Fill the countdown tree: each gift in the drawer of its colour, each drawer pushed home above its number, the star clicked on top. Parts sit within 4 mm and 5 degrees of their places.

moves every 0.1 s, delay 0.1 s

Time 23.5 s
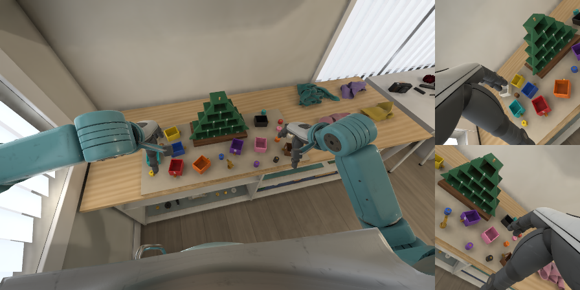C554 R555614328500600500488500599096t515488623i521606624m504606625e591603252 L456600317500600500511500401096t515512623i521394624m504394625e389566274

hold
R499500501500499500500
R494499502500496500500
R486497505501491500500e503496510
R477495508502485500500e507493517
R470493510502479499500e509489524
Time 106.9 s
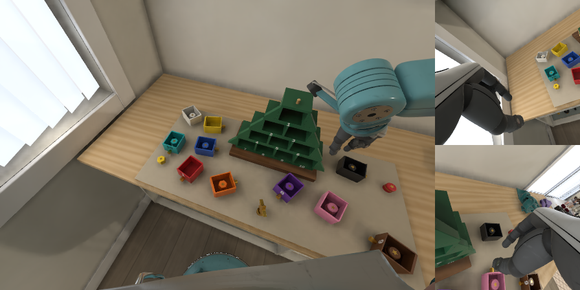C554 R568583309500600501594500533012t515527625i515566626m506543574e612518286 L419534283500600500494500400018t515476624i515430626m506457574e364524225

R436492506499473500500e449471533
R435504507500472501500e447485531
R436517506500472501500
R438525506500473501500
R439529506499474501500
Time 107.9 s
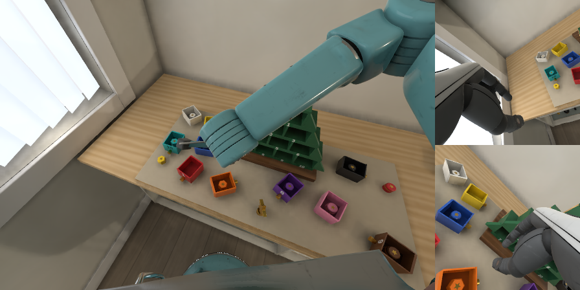C554 R506601315501600500531500595012t515527625i515566626m506543574e562520310 L419534283500600500494500400018t515476624i515430626m506457574e364524225

R442529507500481501500e460521500
R446528506500483501500
R457525505501487501500e475530498
R470521504501491501500e488534499
R485513503e496524499
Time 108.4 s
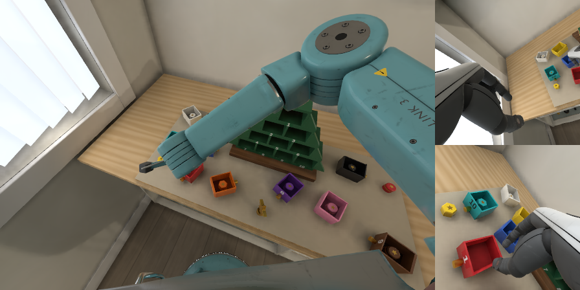C554 R479615318501600500501500600012t515527625i515566626m506543574e542533309 L419534283500600500494500400018t515476624i515430626m506457574e364524225

hold
hold
R500501500
R501499501500499501500t500498500i500502500
R509487500500496500500t500493500i500507500
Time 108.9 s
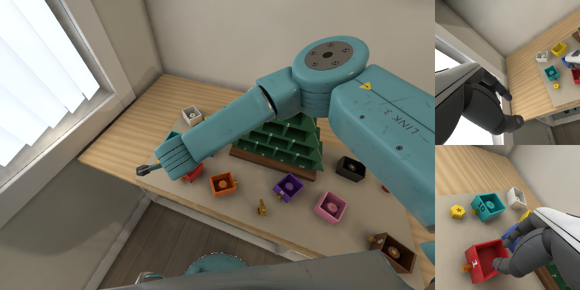C554 R476617318500600500499500600012t515527625i515566626m506543574e541539309 L419535283500600500494500400018t515476624i515430626m506457574e364524225

R520474500500492500500t500489500i500511500
R535468500500486500500
R547467500500481500500e563466500
R553467499500478500500e575466492
R554468499499476499500e582469482
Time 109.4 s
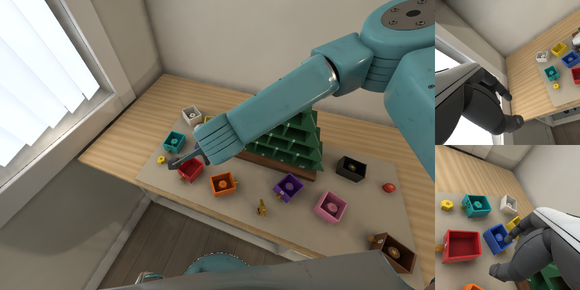C554 R496601318499600501471499596029t515516625i515577626m506543574e569524310 L419535283500600500494500400018t515476624i515430626m506457574e364524225

R554468499499474499500e583473469 Le501498499
R553469499499472499500e582476457
R550470498500473500500e571483451
R546474498500475500500e558486449
R542474500500476499500e545490452
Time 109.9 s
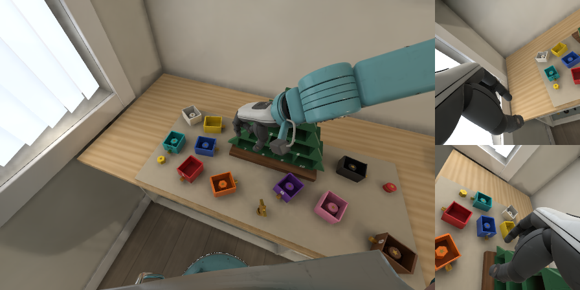C554 R523585317499600501430499571029t515516625i515578626m506543574e608513287 L419534283500600501494501400018t515476624i515430626m506457574e364524224

R538477501499477499500e538507459
R537477501499477500500e533523465
R541480500499476500500e529533469
R547482499500473499500e522531473
R553487499500470499500e516525477
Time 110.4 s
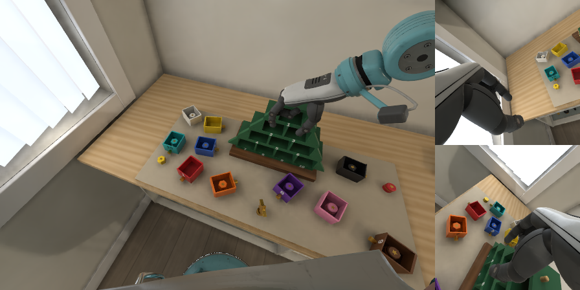C554 R542574317499600501408498539029t515516625i515578626m506543574e623521271 L419534283500600500494500400018t515476624i515430626m506457574e364524224

R558497499499468499500e510517482
R560508499499467499500e506511489
R559519499499467499500
R558526498499467498500
R557529498499468498500
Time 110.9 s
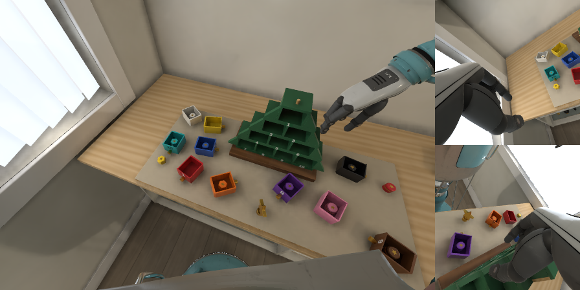C554 R572577316498600501402498482029t515516625i515578626m506543574e629530262 L419534283500600500494501400018t515476624i515430626m506457574e364524224

R557529499500469498500
R557530499500470498500
R557530499499471498500e494500515
R556530499499472498500e493500515
R556528499499475498500e492502517
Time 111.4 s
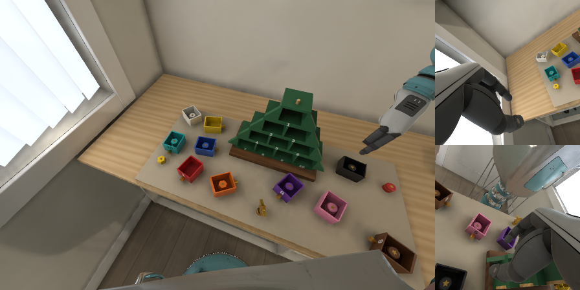C554 R602592315498600501425499433029t515516625i515578626m506543574e628533266 L419534283500600500494500400018t515476624i515430626m506457574e364523224

R554527498499478498500
R548524498499481498500
R538520499499486498500
R526514500500491498500
R513507500500495498500
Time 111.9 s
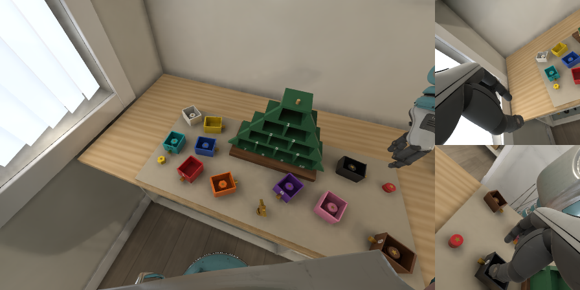C554 R626605315498600500451499413029t515516625i515578626m506543574e624535273 L419535283500600500494500400018t515476624i515430626m506457574e364524224

hold
hold
hold
R507511490499513499500t500499500
R515522479499528499500
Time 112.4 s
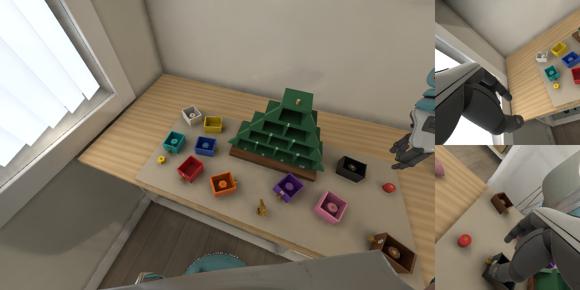C554 R628606314499600500452500412029t515516625i515578626m506543574e624536274 L419535283500600500494500400018t515476624i515430626m506457574e364524224

R519529474500537499500
R518531476500540499500
R513530482500533500500
R509527488500522500500
R504516494500511500500
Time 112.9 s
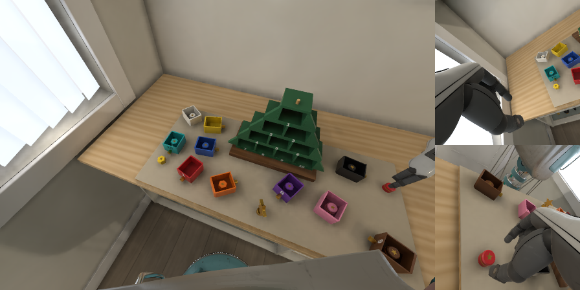C554 R637622303500600499410500457030t515515625i515578626m506543574e629541263 L419534283500600500494500400018t515476624i515430626m506457574e364524224

R502506498
hold
hold
R499509501501499500500t500503500i499497500
R499517502t500509500i499491500
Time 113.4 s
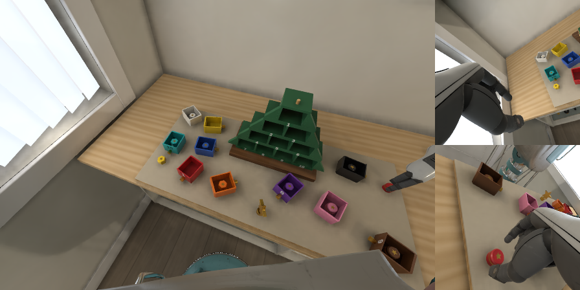C554 R638625302500600499407500462030t515516625i515578626m506543574e629543263 L419535283500600500494500400018t515476624i515430626m506457574e364524224

R499515501t500502500i500497500
R500507501501500500500t501510498i502490498m500500499
Rt500502500i500496500m500501500
Rt500503500i499496500
Rt500502501i499498501m500500501
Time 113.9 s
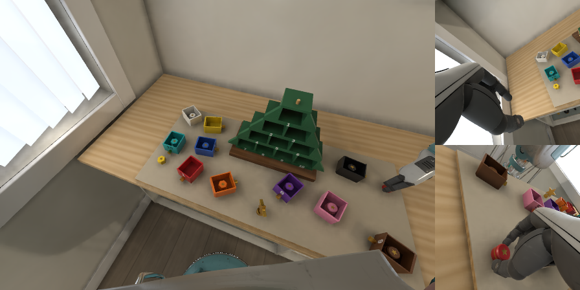C554 R637630302500600501408501462017t515524624i515568626m506544574e628545265 L419535283500600500494500400018t515476624i515430626m506457574e364524224

Rt500504500i500498500
Rt501512497i502487496m500500499
R499497499t501515496i502483495m500500497
R497483492t501512497i502487496m500500497
R495468483t501512497i502487497m500500497
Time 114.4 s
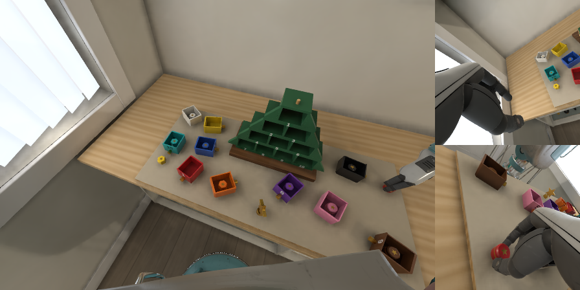C554 R637627301500600501408501462012t515527624i515565625m506544572e629543262 L419535283500600500494500400018t515476624i515430626m506457574e364523224

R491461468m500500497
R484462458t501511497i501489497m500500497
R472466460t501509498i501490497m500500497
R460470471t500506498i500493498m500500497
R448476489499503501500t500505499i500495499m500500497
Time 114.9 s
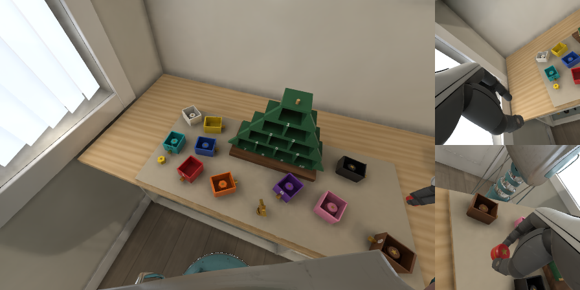C554 R625608284501600501408502462013t515526624i515564625m506544567e634538231 L419535283500600500494500400018t515476624i515430626m506457574e364524224

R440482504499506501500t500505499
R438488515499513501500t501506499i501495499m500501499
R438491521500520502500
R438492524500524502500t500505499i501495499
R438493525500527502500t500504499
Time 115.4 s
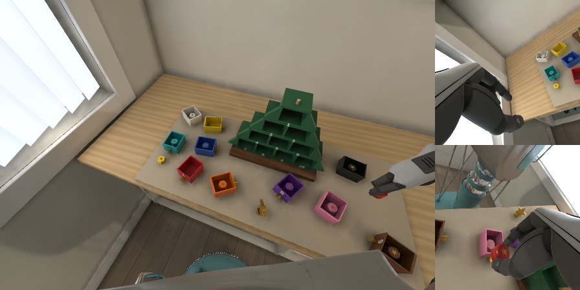C554 R596601290502600501401502484013t516526624i515565626m506545565e634537230 L419535283500600500494500400018t515476624i515430626m506457574e364523224

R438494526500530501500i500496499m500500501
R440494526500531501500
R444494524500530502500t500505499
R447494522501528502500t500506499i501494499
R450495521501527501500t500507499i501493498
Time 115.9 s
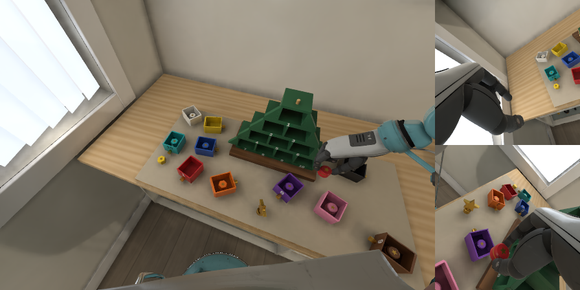C554 R566598303502600500407502536013t515526624i515565625m506544566e634537241 L419535283500600500494500400018t515476624i515430626m506457574e364523224

R451495520500527501500m500500499
R451496520500526502500t501505499i501495498e484502556
R448498519501527501500t501504499i501496499m500499500e474506566
R444499519501529501500t501506499i501495499m500500501
R439503518501531502500t500509498i501491498
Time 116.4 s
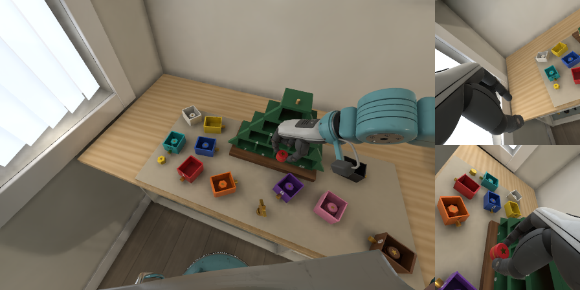C554 R540596313502600500435501576013t516526624i515565625m506544565e626539269 L419534283500600500494500400018t515476624i515430626m506457574e364523224

R437506516501531501500t500511497i501489497m500501499
R436511512500530501500t500510498m500501498
R435516507500527501500t500509498i501491498e410516550
R437522502500524500500t500508498m500500498e411517534
R439526498501520500500t500507499i501493499e416522518
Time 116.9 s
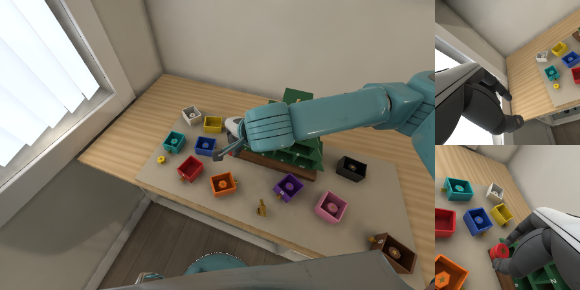C554 R503602320500600500486500599013t515527624i515565625m506545564e579550307 L419534283500600500494500400018t515476624i515430626m506457574e364523224

R442529495501513500500t501505499i501494499e427524506
R446529495500506500500t501504499i501495499m500500501e439521498
R456527496t501503499i501496499m500499503e455517494
R468523497t500502499i500497499m500499504
R482515498t500502500i500498500m500499504
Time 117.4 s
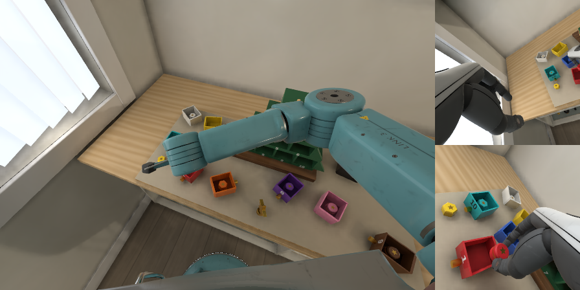C554 R479615318501600500499500600013t516526624i515565626m506544565e552558308 L419535283500600500494500400018t515476624i515430626m506457574e364523224

R493506499t500503500m500500504
Rt500506499i501494499m500500502
Rt500504499i501495498
Ri501496499
R501503501i500497499
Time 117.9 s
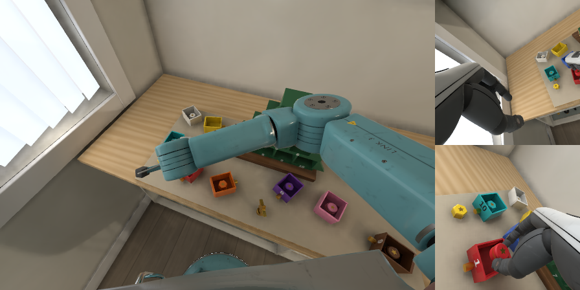C554 R476618318501600500499500600013t516526624i515565625m507544569e547561306 L419535283500600500494500400018t515476624i515430626m506457574e364524224

R502506503t500505499i500496499m500500501
R502512503t500506499i500494499
R501517502m500500499
R500517501t500505499i501495499
R500515500t500503500
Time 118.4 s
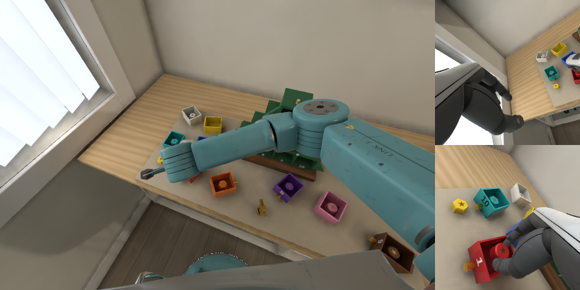C554 R476624319501600500499500600012t515527624i515565626m507544568e548564305 L419535283500600500494500400018t515476624i515430626m506457574e364524224

R500510499i501496499m500500501
Rt500503500m500500502
R500501500i500498499
Rt500503499m500500502
Ri500498500
